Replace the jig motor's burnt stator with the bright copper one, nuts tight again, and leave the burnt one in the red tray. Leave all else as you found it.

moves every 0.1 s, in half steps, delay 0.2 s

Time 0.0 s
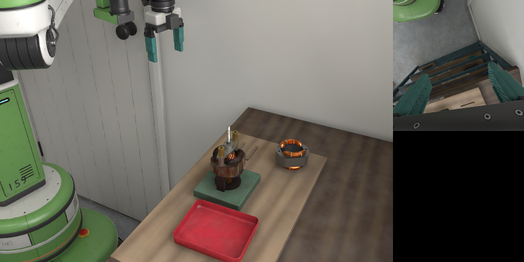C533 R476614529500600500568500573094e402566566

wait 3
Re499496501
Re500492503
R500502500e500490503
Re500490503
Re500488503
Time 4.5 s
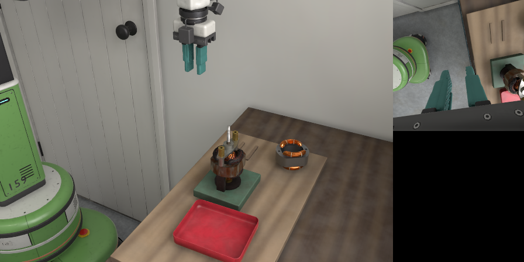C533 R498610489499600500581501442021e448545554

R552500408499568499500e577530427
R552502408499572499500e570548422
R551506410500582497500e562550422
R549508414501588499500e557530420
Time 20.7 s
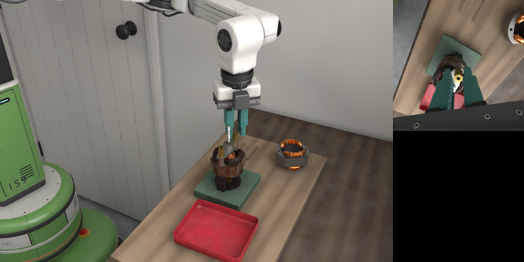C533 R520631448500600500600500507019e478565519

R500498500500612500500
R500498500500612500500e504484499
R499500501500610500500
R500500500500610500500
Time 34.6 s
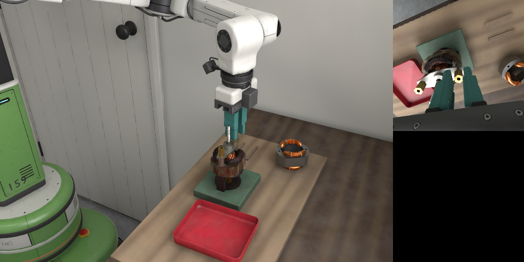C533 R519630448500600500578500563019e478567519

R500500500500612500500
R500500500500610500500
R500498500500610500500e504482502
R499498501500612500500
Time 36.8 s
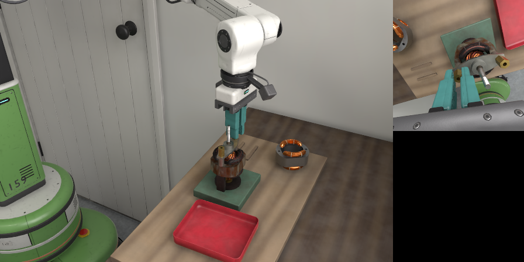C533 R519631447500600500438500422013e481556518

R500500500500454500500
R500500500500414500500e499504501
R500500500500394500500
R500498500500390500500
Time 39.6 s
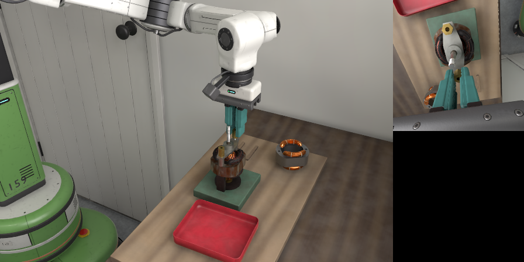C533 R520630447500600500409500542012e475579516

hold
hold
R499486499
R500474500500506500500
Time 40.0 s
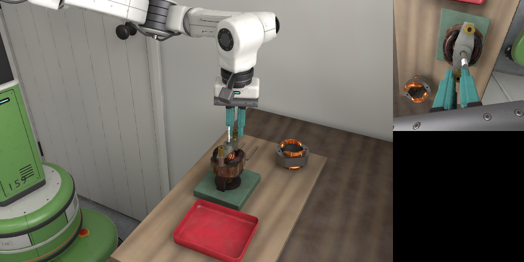C533 R520630447500600500401500514012e474581516

R501476499500528500500
R506486498500554500500e511476501
R516496491500580500500e517468495
R529504485500600500500e522466486
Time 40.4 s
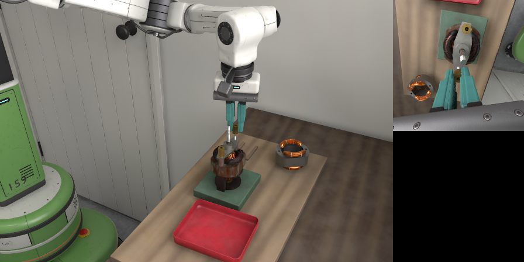C533 R520626447500600500402500522012e475579516

R541516477500610500500e526474469
R548528473500612500500e525484459
R554540471499612499500e526486453
R557548471499612499500
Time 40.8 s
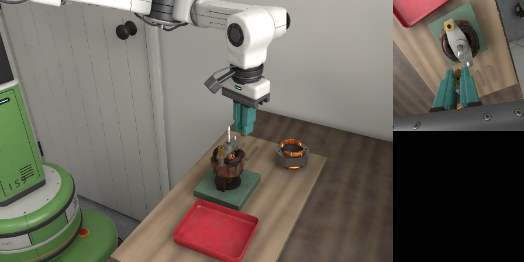C533 R525627444500600500438500578012e479573512

R557556471499610499500
R551562471499608499500
R544568474500608497500e512512438
R538572480500606497500e508512442
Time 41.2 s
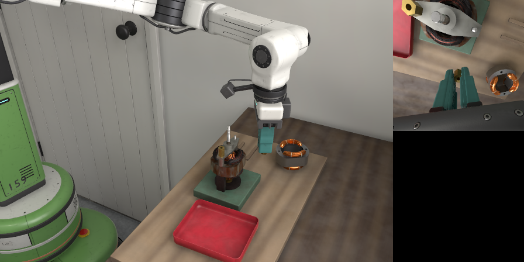C533 R537637438499600500513500599012e484572501

R526570487500596497500e504518451
R515566492500582500500e498522459
R504552496500554500500
R501540499500524500500
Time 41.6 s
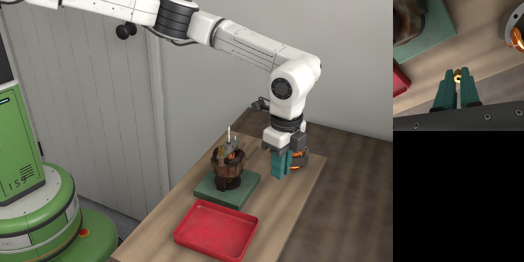C533 R545653434500600500581500558012e486576486

R500528500
R500520500499502499500
R500510500
hold
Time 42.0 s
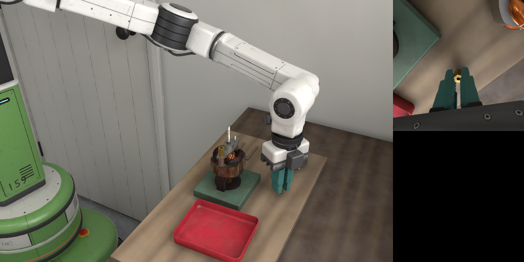C533 R546661433499600500590501543012e485579483

hold
R499502501500500500512
hold
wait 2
R500500500
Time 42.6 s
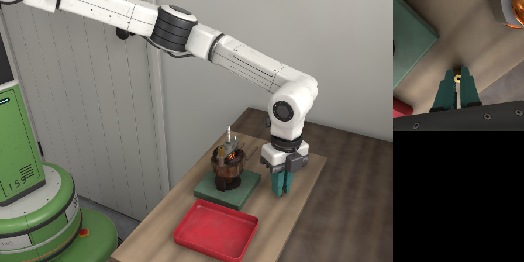C533 R546662433500600499591500542015e485579484

hold
hold
hold
R500478500501504499495
R496456498503516500500
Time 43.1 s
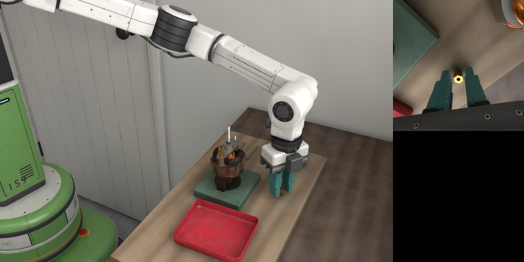C533 R546662433500600499590500543024e485579484

R489436494501550501500
R480426486500582500500e511460530
R463418479500602500500e509454537
R448418477501610501500e506456537
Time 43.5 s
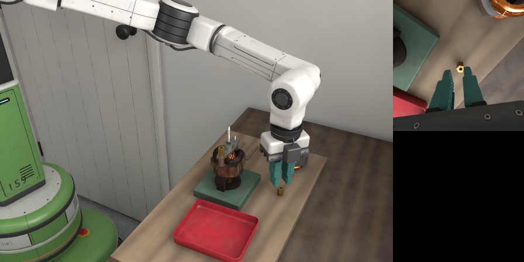C533 R544653432500600500598500519019e486576486

R433424476500612503500e503462537
R426428483500612503500e500462540
R422436494500612500500e499464541
R422446502500612500500e494466545
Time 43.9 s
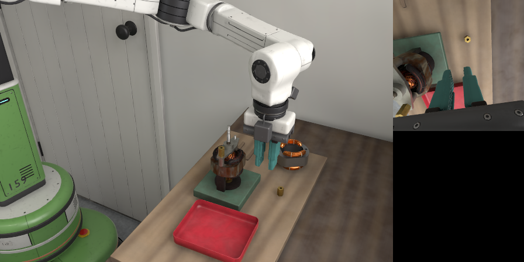C533 R533636428500600500583500444019e487567494

R426458512500612503500e492474545
R434466519500612503500e490478540
R448482519501606501500e491482535
R464494516501598501500e493486525
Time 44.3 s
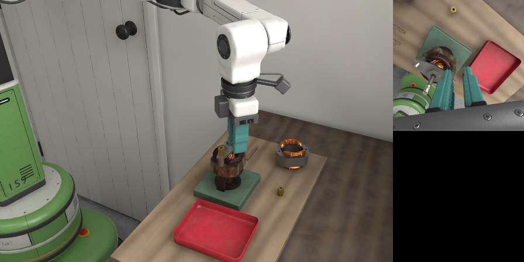C533 R517626429501600500515500401019e486559504

R480506510500574503500e495496515
R493510507499548501500
R499508501500524500500
R500502500
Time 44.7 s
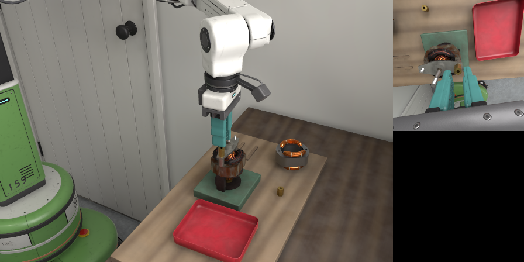C533 R511625432500600500452500412019e485557510

hold
hold
R500510500
R500520500
R500524500
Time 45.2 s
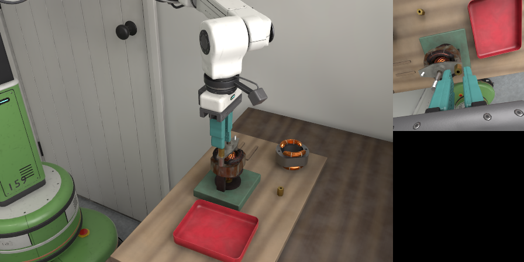C533 R511626432500600500449500414019e485557509

R500520500
R499512501
hold
R500500500
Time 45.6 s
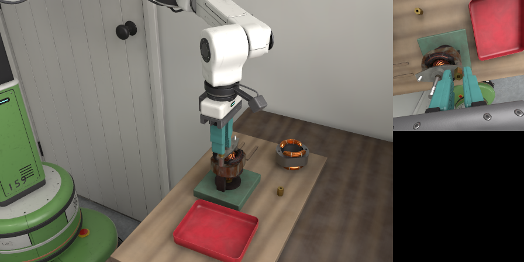C533 R511630432500600500449500414019e484560509

R500500500500500500481
hold
hold
hold
hold
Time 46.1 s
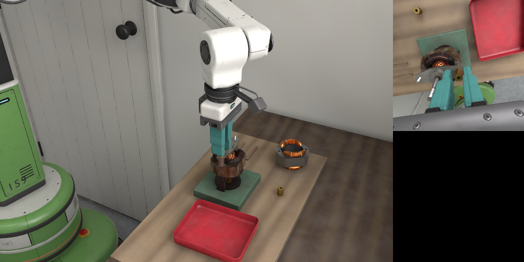C533 R511631432500600500449500414017e484560509

hold
R500498500500492500500
R500498500500454500500
R500498500500414500500e499508499
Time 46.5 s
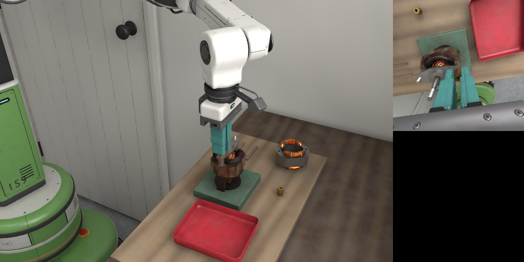C533 R511631432500600500449500414012e484560509

R500498500500392500500
R500498500500388500500
R500498500500388500500e496516501
R500498500500388500500
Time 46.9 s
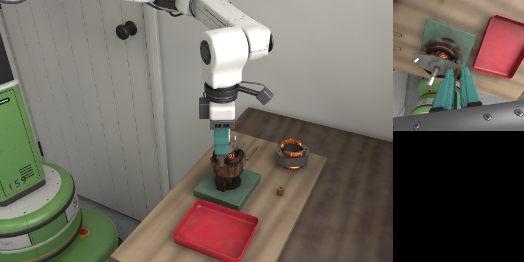C533 R510631432500600500508500400012e484562509

R500498500500386500500
R500498500500386500500e494520500
R500498500500388500500
R500498500500388500500
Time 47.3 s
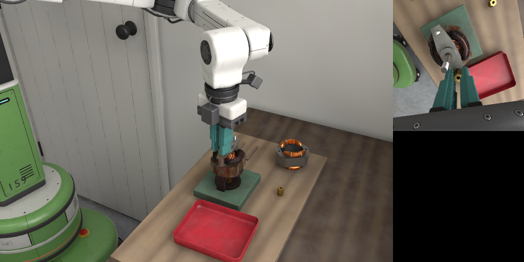C533 R511631432500600500578500438012e483566509

R499498501500386500500e494518500
R499498501500386500500
R499498501500388500500
R499498501500388500500
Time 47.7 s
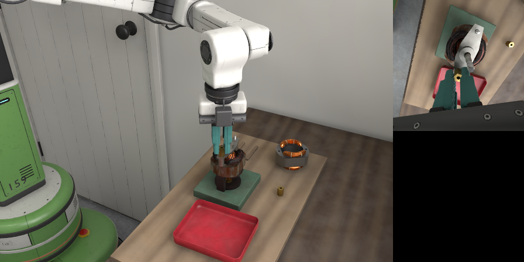C533 R511631432500600500597500525012e481572509

R499498501500388500500e492524497
R499498501500388500500
R499498501500386500500
R499498501500386500500e491528492
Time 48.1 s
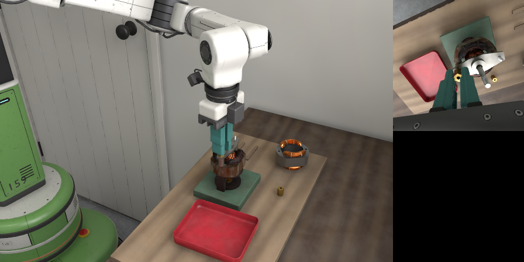C533 R511631432500600500549500587012e479578508

R497498500500388500500
R497498500499388501500e495514494
R497498500499388501500e499504499
R499498501500388500500e499504499
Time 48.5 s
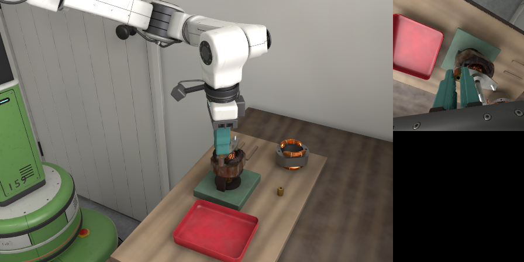C533 R511631432500600500479500598012e477582507

R499498501500388500500e500500500
R499498499500394500510
R499498499500432500507e497508497
R499498499500474500500
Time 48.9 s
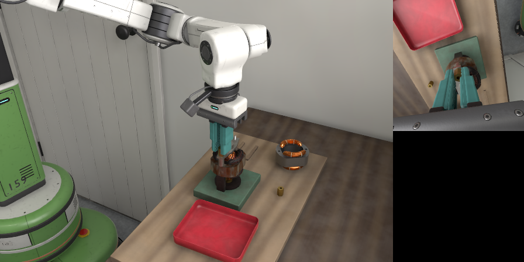C533 R511631432500600500415500552012e477583507

hold
hold
hold
hold
